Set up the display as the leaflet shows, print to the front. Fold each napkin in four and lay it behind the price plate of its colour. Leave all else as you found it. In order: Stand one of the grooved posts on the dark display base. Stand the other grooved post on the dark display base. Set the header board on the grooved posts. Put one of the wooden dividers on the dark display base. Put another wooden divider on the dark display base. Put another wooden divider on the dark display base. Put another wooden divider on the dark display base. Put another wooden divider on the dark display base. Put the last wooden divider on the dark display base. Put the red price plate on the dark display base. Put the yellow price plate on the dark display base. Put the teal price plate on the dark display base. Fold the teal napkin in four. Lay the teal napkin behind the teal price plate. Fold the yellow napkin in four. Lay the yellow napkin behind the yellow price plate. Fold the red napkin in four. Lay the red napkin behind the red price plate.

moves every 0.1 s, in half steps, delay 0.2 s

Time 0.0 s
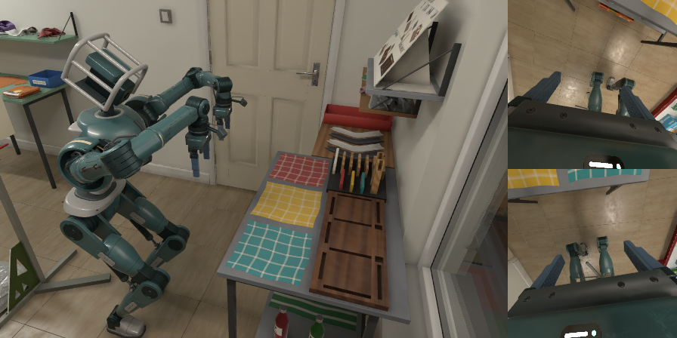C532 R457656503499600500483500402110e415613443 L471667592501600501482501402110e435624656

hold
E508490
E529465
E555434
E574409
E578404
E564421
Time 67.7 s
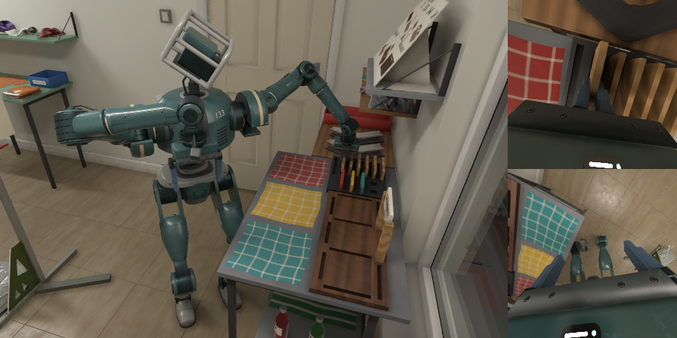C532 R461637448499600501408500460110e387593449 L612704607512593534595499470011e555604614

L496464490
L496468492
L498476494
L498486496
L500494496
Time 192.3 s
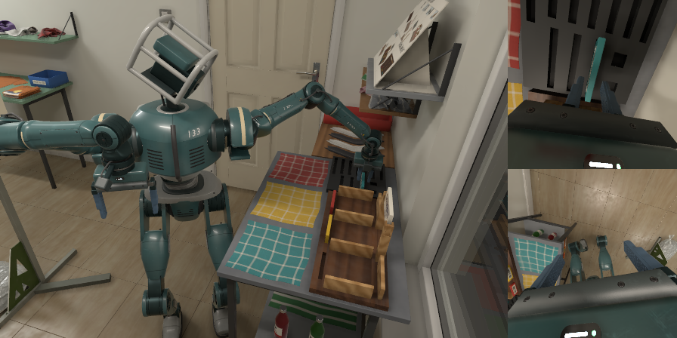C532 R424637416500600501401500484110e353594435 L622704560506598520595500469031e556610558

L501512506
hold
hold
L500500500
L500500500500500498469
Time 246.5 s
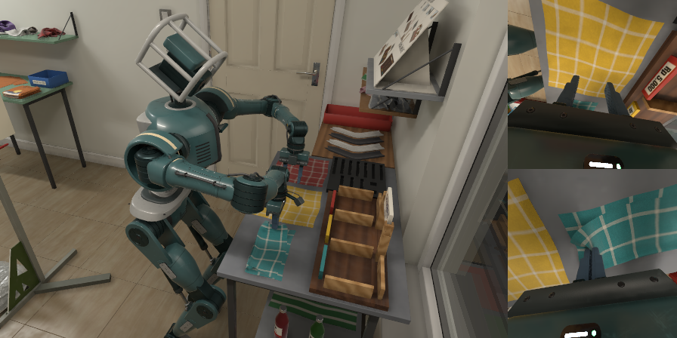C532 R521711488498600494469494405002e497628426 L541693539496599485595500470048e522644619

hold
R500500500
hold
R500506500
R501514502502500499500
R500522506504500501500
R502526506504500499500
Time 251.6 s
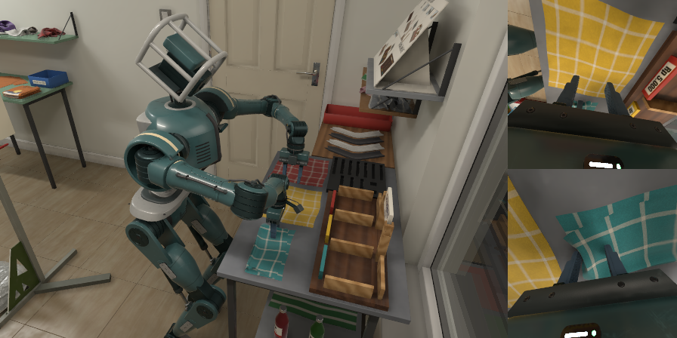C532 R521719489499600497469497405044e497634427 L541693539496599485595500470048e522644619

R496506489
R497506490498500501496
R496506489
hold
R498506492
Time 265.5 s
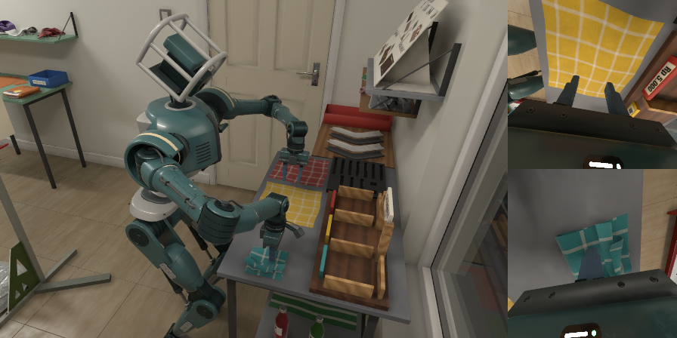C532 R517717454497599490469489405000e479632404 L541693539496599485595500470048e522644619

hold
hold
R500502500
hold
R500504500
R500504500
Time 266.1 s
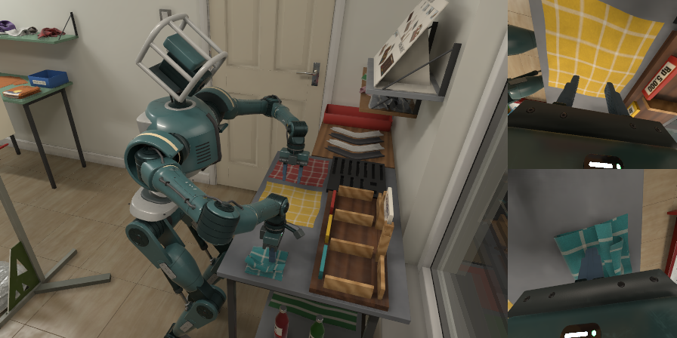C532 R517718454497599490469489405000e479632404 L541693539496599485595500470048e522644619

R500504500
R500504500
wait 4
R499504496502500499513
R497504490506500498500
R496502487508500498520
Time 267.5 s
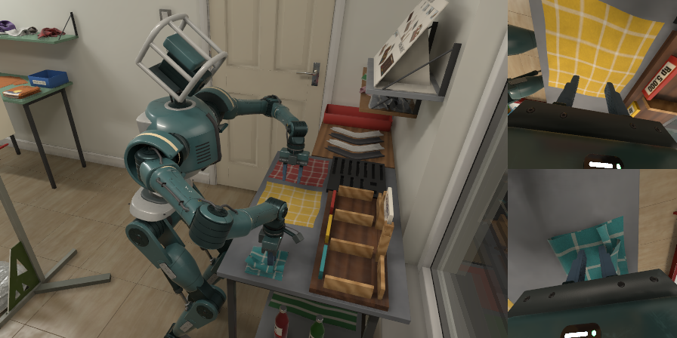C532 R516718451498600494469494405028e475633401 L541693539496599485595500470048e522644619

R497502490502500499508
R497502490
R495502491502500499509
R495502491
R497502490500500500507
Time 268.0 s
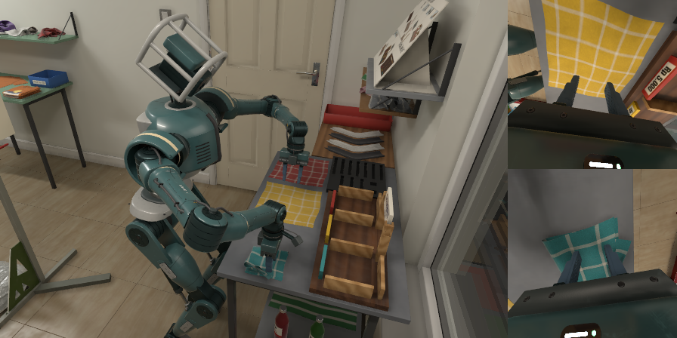C532 R515718449499600496469496405044e472633399 L541693539496599485595500470048e522644619

R497502490
R498502494
R499502496
hold
R499504498
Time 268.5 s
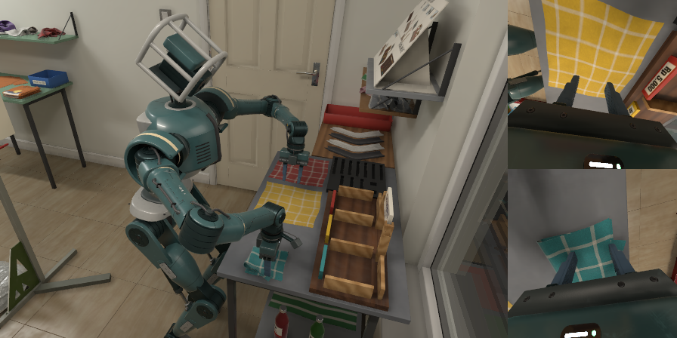C532 R514718447500600497469497405059e470632397 L541693539496599485595500470048e522644619

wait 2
R500496500
R500490500
R501478502
R500470506
R500468515
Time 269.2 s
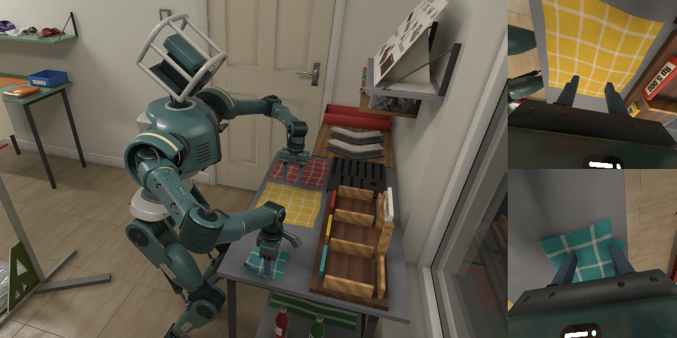C532 R514717447499600497469497405059e470632397 L541693539496599485595500470048e522644619

R499474523501500502489
R499484536499500503500
R499492544
R500498546498500501500
R499504544498500501500
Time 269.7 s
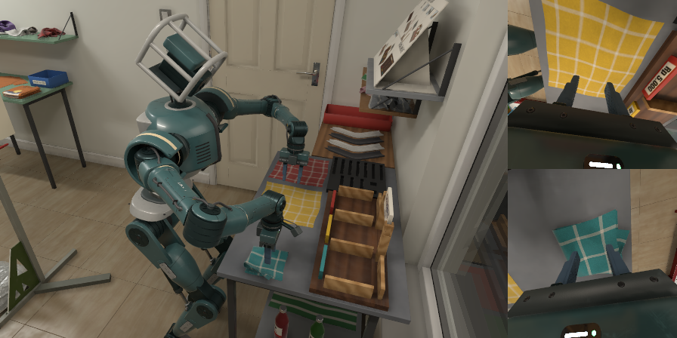C532 R514711453498600496469496405048e472629398 L541693539496599485595500470048e522644619

R502508539
R502512535498500501500
R503514522
R502514512
hold
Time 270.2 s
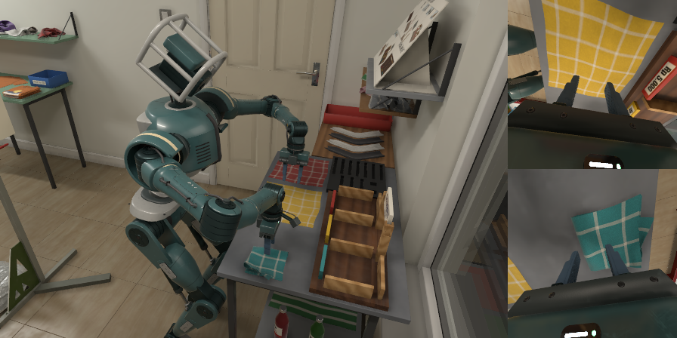C532 R515712464498600494469494405048e481631405 L541693539496599485595500470048e522644619

hold
hold
R500508500
R500516500
R500518500
R500516500
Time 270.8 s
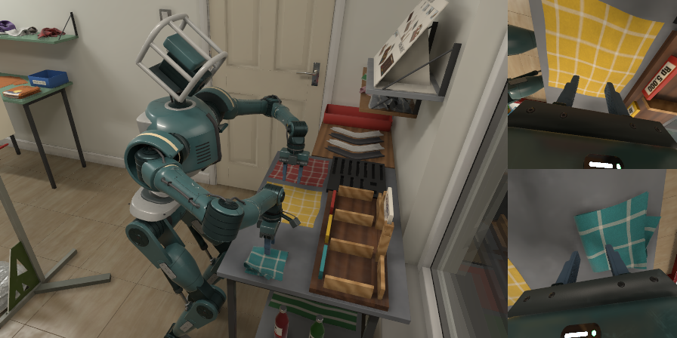C532 R515714464498600494469494405048e482632406 L541693539496599485595500470048e522644619

R500510500
hold
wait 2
R500502500
R500504500
R500506500
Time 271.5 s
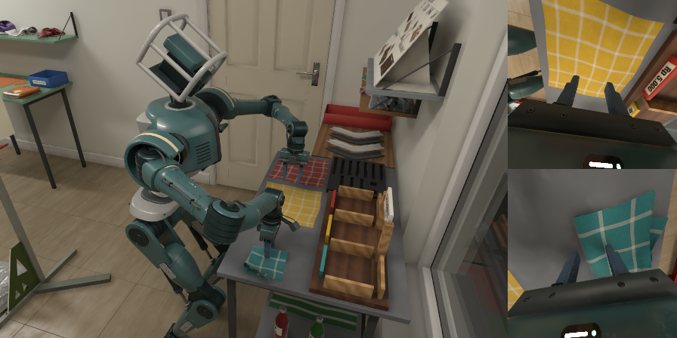C532 R515718464498600494469494405048e482634407 L541693539496599485595500470048e522644619

R500506500
R500506500
R500506500
R500508500
hold
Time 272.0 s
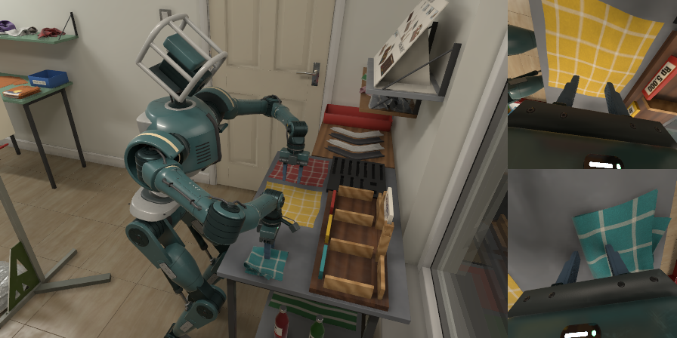C532 R515719464498600494469494405048e482635407 L541693539496599485595500470048e522644619

R499506498
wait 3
R499504498
R499504496498500501495
R498504494
R498504492496500501493
R497506490
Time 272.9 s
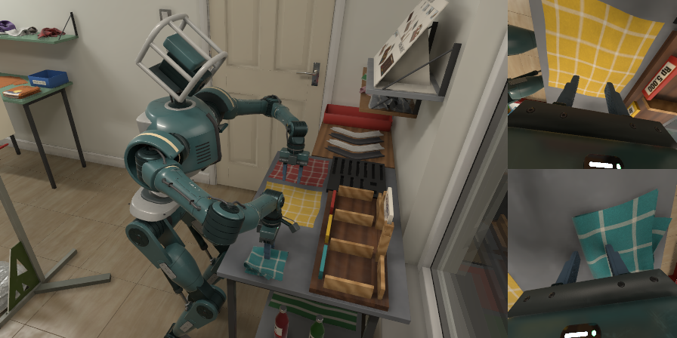C532 R515719464498600495469495405045e482635407 L541693539496599485595500470048e522644619

R497506490496500501495
R496506489
R496506487496502501490
R496504487494502502490
R496504489494500502496
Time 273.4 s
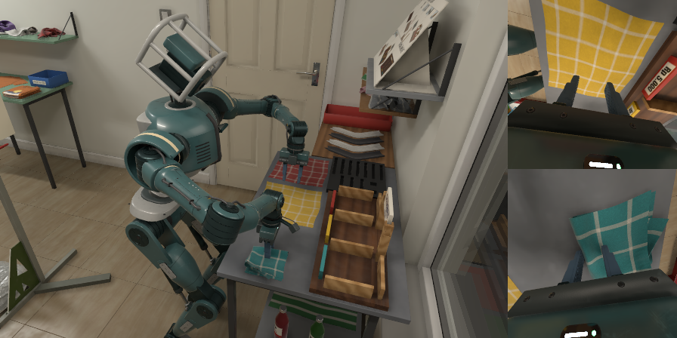C532 R514719464498600494469494405034e482635407 L541693539496599485595500470048e522644619

R497506490
R497506490496500501494
R496506489494500502500
R497504490492500502496
R496506489492500502500
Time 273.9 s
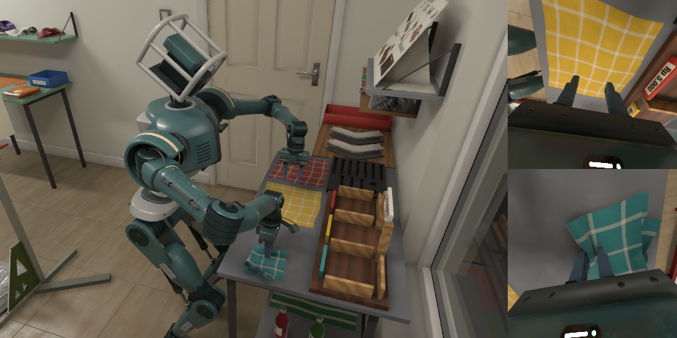C532 R514719462497600492469491405017e482634406 L541693539496599485595500470048e522644619

R496506489492500502493
R496504487493500504493
R496504487493500504500
hold
hold
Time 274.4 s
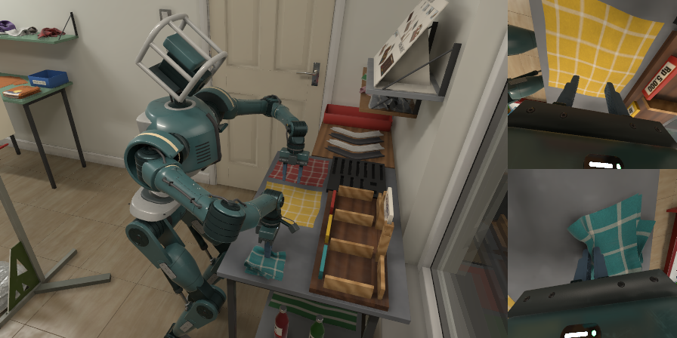C532 R513718460495599487470486406007e483634407 L541693539496599485595500470048e522644619

hold
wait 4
R499496498
R501490496
R501482496
R498474494500500500495
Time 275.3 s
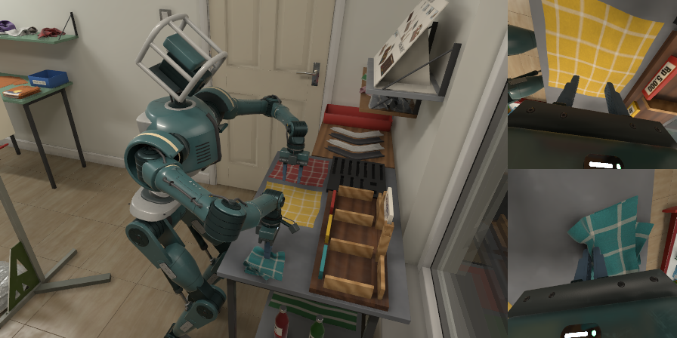C532 R513718459494599485470484406006e483633408 L541693539496599485595500470048e522644619

R498466492
R498464492
R498464492
R497468490
R498480494
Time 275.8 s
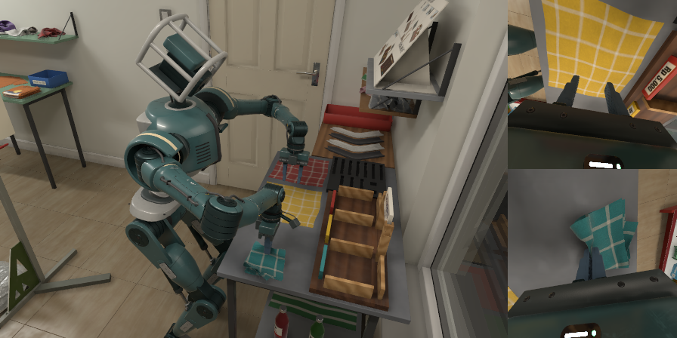C532 R513711458495599485470484406003e481630405 L541693539496599485595500470048e522644619

hold
R500500500
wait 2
R500492500
R501480502
R503462501499502498500
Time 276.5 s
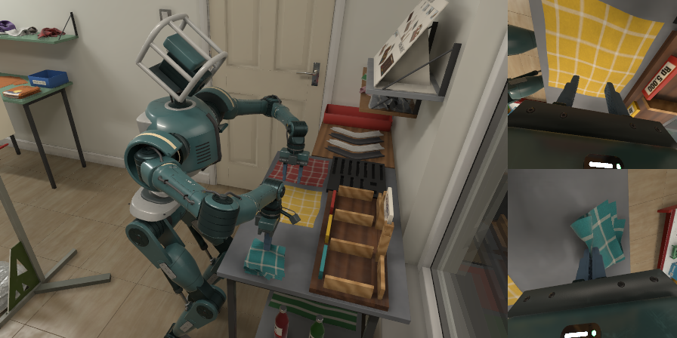C532 R512707457494599485470484406003e480627404 L541693539496599485595500470048e522644619

R503448503
R507440502
R508438500
R515440495
R523444493
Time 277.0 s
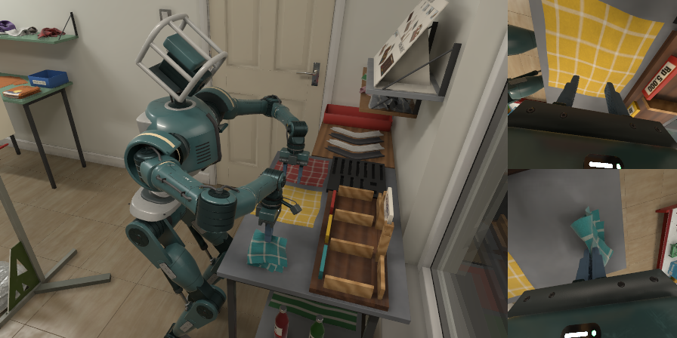C532 R513696457495599485469484406003e479622404 L541693539496599485595500470048e522644619

R528444489
R533446485e500470506
R537452484
R541460483
R547470481
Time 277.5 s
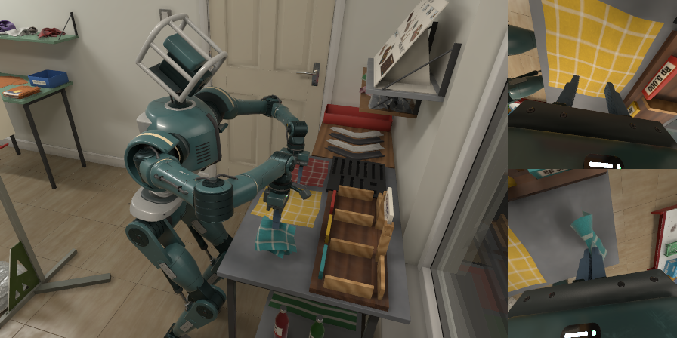C532 R519681455495599485469484406003e478615404 L541693539496599485595500470048e522644619

R552482480
R558490478
R562496477
R562496478
R560496477
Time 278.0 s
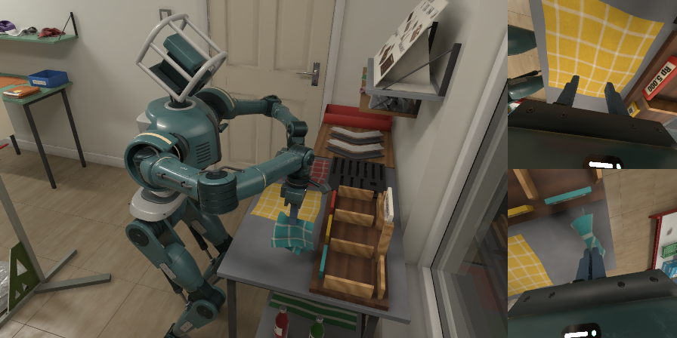C532 R532674450495599485469484406003e481613407 L541693539496599485595500470048e522644619

R560496477
R562498477
R562498478
R562498478
R562500477
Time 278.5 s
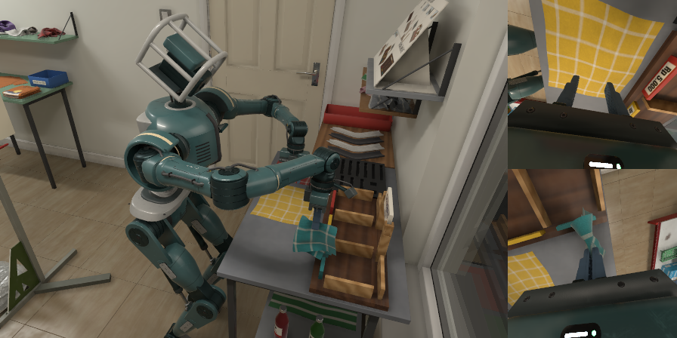C532 R548673444494599485469484406003e487614414 L541693539496599485595500470048e522644619

R562504477
R561506479
R561506479
R559506480
R555506481
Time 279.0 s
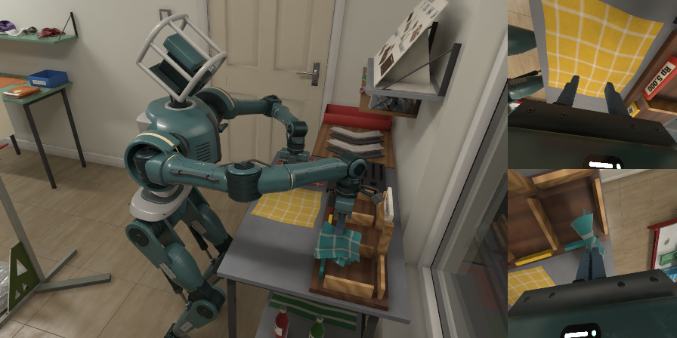C532 R564674438494599485469484406003e495617425 L541693539496599485595500470048e522644619

R545506484497500497500
R530504489
hold
R504500499
hold
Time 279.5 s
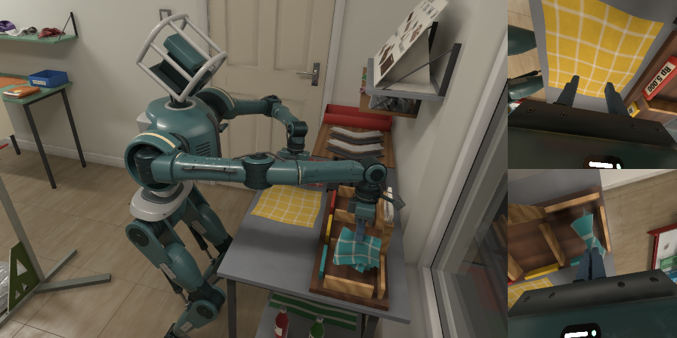C532 R576675433495599485469484406003e504623446 L541693539496599485595500470048e522644619

hold
hold
hold
hold
hold
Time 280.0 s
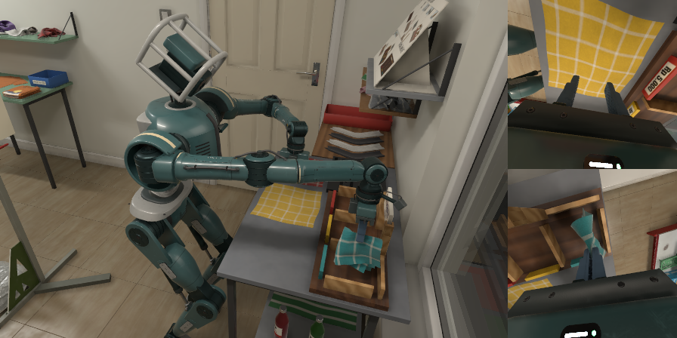C532 R577675433496599484469484406003e505623448 L541693539496599485595500470048e522644619

hold
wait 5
R501502497499498498500
R499506496498498494500
R494512494496498489500
R491518490497496484500
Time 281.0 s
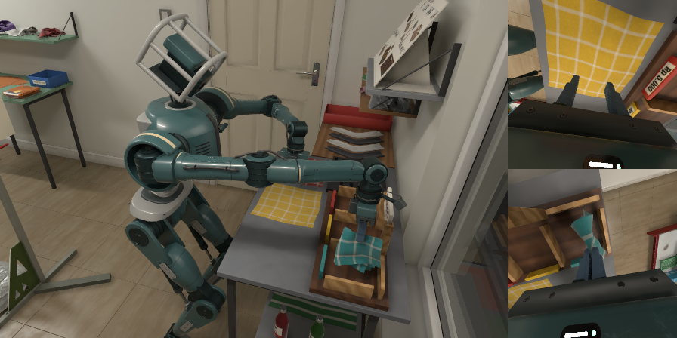C532 R577675433496599484469484406003e504623447 L541693539496599485595500470048e522644619

R490520488495496483500
R491520490493496485500
R492520488493496490500
R493522485493498492500
R495522485492498496500
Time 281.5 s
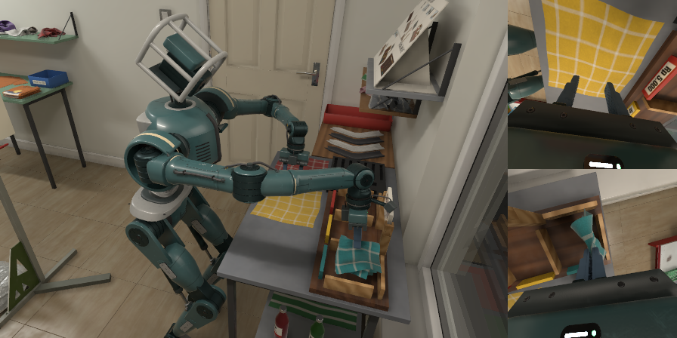C532 R575680430509597479470483406003e497621427 L541693539496599485595500470048e522644619

R496522489493498498500
R499524496495498497500
R503526501
R504524507496500499500
R504522513
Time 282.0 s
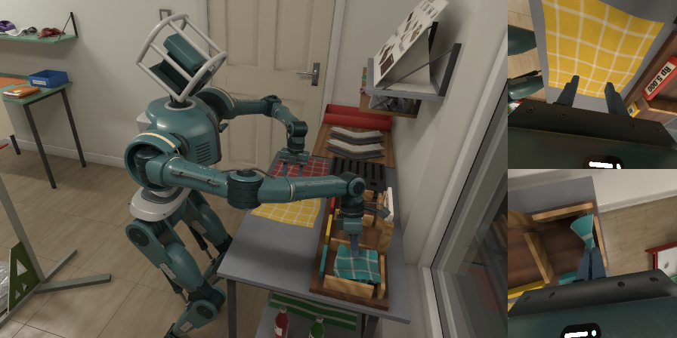C532 R574686427514595474471479407003e495622422 L541693539496599485595500470048e522644619

R505520517494500500500
R507520517494500500500
R507518517492500500500
R505518517494500500500
R506518519494500500500
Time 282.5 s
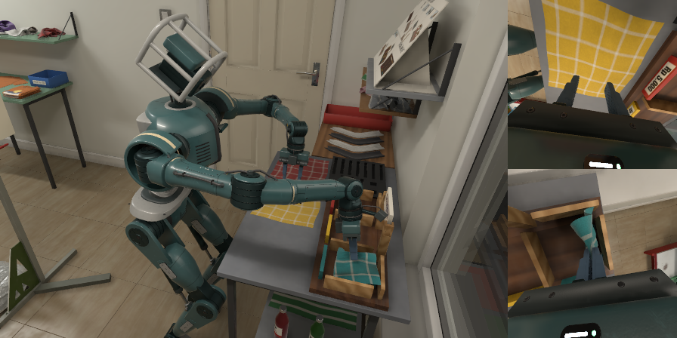C532 R575692431514594470471475408003e497625426 L541693539496599485595500470048e522644619

R506520519494500500500
R505520517492498500500
R505520517492498502500
R505518517494500502500
R506518519494500502500
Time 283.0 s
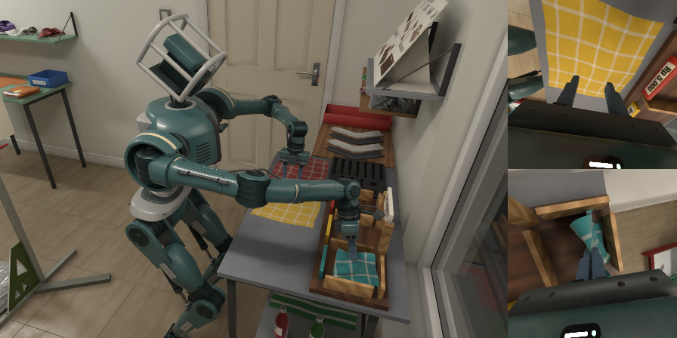C532 R577697435514592464471469409003e500628432 L541693539496599485595500470048e522644619

R506520519494500502500
R505520517494500502500
R505520517494500502500
R506518519494500502500
R506520519494500502500
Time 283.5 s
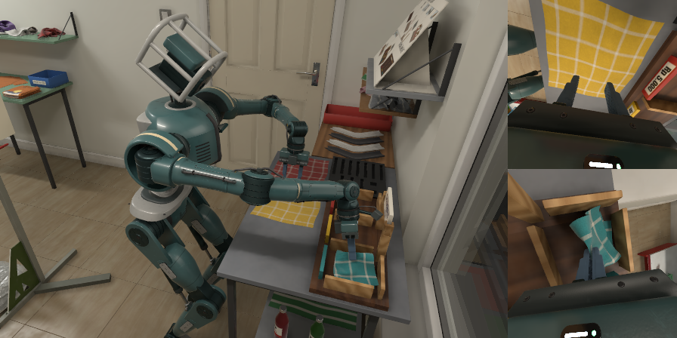C532 R578702440512590459472464411003e503632440 L541693539496599485595500470048e522644619

R507518517494500502500
R505518515494500502500
R505518515494500500500
R504514513
R503508510498500501500
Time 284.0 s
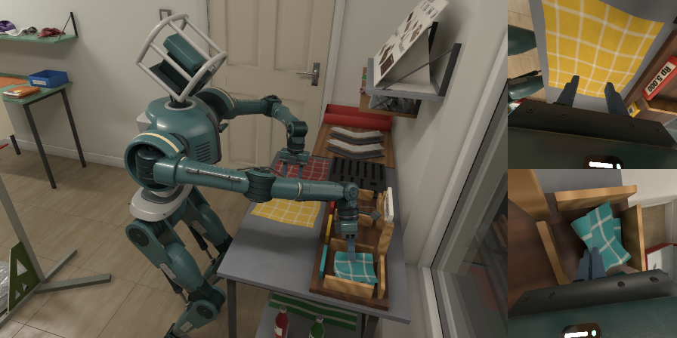C532 R580707444511588455473459413003e505637450 L541693539496599485595500470048e522644619

hold
hold
hold
hold
R500500500
hold
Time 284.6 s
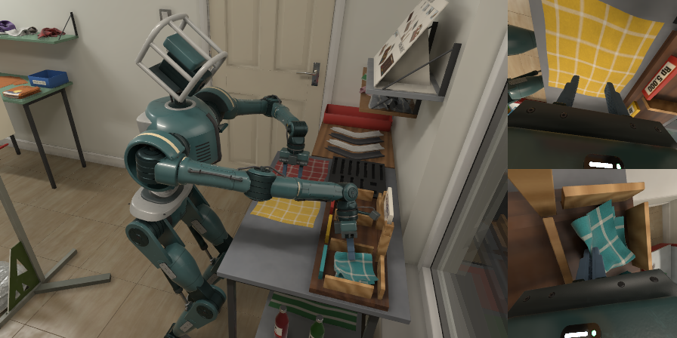C532 R580709446511588453473457414003e505639454 L541693539496599485595500470048e522644619

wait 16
R499494496
R498488492502500499500
R496476489506500498500
R495466483508500498500
R493460479510500497500
R492460480510502497500
R493458479510502497500
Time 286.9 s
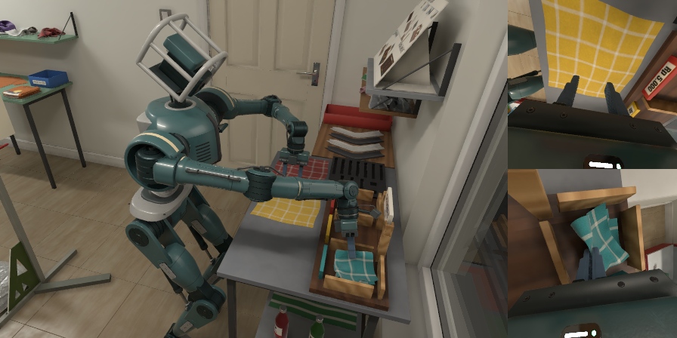C532 R580704444512589456472460413003e504635447 L541693539496599485595500470048e522644619

R494456481510500499500
R494456481508500500500
R495456483506502500500
R493456483507502502500
R495454483507500502500
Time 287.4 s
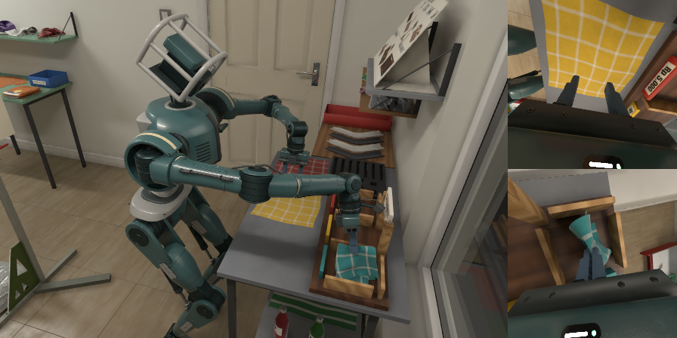C532 R578693439514592464471469410003e501626435 L541693539496599485595500470048e522644619

R495454483505500503500
R495454485507500502500
R494458481508502500500e488472481
R493462477510502499500
R491468471514500498500
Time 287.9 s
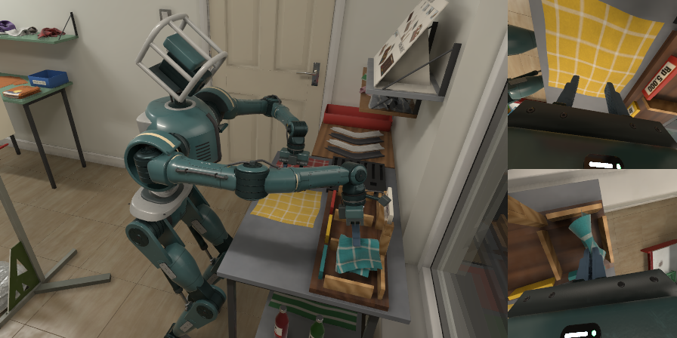C532 R577681435512594469471474408003e499621430 L541693539496599485595500470048e522644619

R490472468518500497500
R489478464515500495500
R488484460511500496500
R487492458508500498500
R486500456
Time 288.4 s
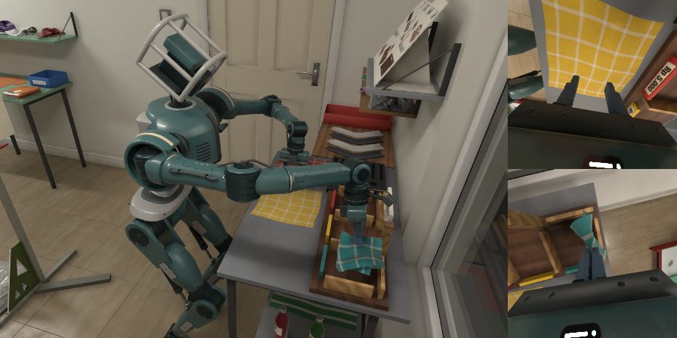C532 R574673427514597481469486406003e493616421 L541693539496599485595500470048e522644619

R488510460
R489518466
R492528475
R495534485
R498530492
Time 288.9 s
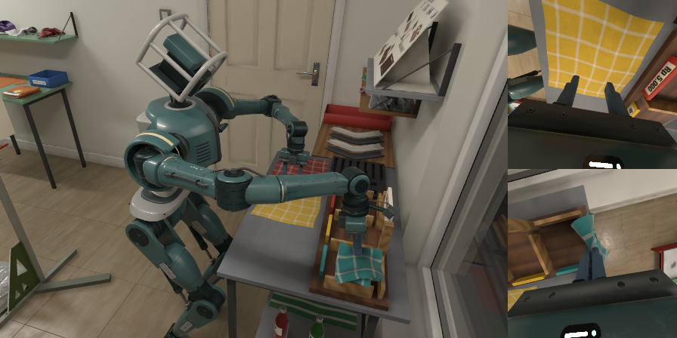C532 R571674417516598484469490405003e488617414 L541693539496599485595500470048e522644619

R499520496
hold
R500504500
hold
hold
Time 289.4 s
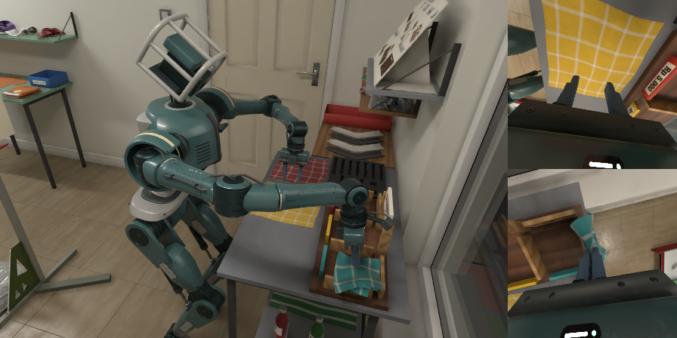C532 R570680414515598484469489405003e488620413 L541693539496599485595500470048e522644619

hold
hold
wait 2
R499500496
R497500490
R494500481
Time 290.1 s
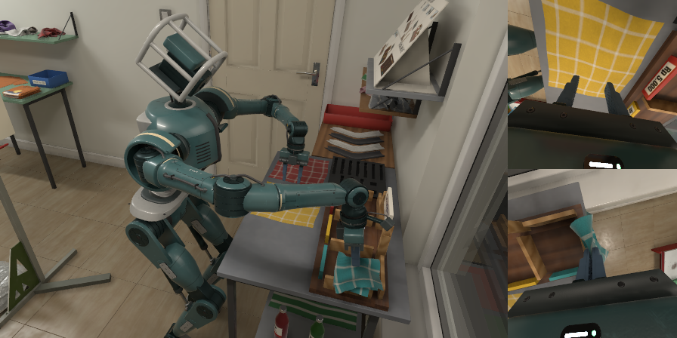C532 R570680414515598484469489405003e488620413 L541693539496599485595500470048e522644619

R493502477503500501500
R493508477
R495514483
R497520490
R500522500
